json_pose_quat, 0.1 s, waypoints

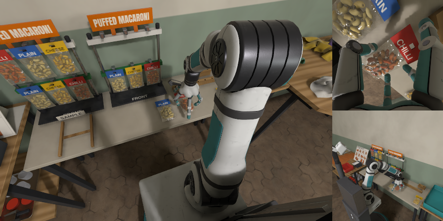R 488 -129 53, 5 -1 -100, -1 -100 1, 84, tips 0 -50 146, 98 -32 140, 29 40 147, -30 40 146, -99 -32 140. Base. Camera 12 161 680, 57 -20 -79, -33 -94 0
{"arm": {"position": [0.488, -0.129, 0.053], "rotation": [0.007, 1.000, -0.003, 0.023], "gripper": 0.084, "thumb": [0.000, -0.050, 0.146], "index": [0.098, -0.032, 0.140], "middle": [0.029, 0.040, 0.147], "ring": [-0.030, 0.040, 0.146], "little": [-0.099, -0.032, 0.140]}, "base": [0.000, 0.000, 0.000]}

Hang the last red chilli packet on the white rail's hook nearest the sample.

{"arm": {"position": [0.505, -0.082, 0.093], "rotation": [0.008, 0.987, 0.016, 0.159], "gripper": 0.069, "thumb": [0.000, -0.046, 0.146], "middle": [0.028, 0.037, 0.146], "ring": [-0.028, 0.038, 0.146], "little": [-0.100, -0.032, 0.139]}, "base": [0.000, -0.001, 0.000]}
